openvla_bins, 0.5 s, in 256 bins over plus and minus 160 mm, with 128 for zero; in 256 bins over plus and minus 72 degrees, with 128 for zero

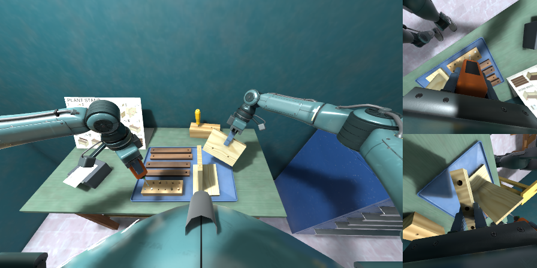R 115 34 598, -40 81 43, -28 34 -90, 18. L -223 107 456, 0 71 71, -71 -50 50, 42. Base. Head 0 45. Camera 644, 0 -71 -71

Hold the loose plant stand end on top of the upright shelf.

144 142 90 81 127 192 1 128 128 128 128 128 128 74 128 128 128 128 128
